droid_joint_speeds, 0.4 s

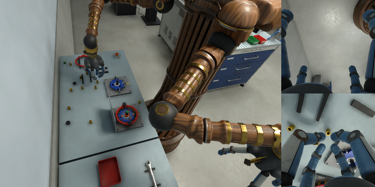R joints 58 85 -112 118 74 -73 -86, 565 -264 933, 0 0 -100, -86 51 0, 26, tips 0 -23 179, 22 0 179, 0 23 179, -23 0 179. L joints 16 75 82 126 -82 -106 -20, 211 687 1111, 0 0 -100, 50 -87 0, 195, tips 0 110 179, 110 0 179, 0 -110 179, -110 0 179. Torso joints 424. Base. Camera 744 600 1763, -37 -53 -77, -87 48 9

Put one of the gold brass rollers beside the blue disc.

[-0.04, -0.11, -0.15, -0.12, -0.15, 0.11, 0.00, 0.87, 0.000, 0.000, 0.000, 0.000, 0.000, 0.000, 0.000, 0.000, 0.000, 0.000, 0.000, 0.000, 0.00, 0.00, 0.00, 0.00, 0.00, 0.00, 0.00, 0.00, 0.000, 0.000, 0.000, 0.000, 0.000, 0.000, 0.000, 0.000, 0.000, 0.000, 0.000, 0.000, -0.002, 0.000, 0.000, 0.000]
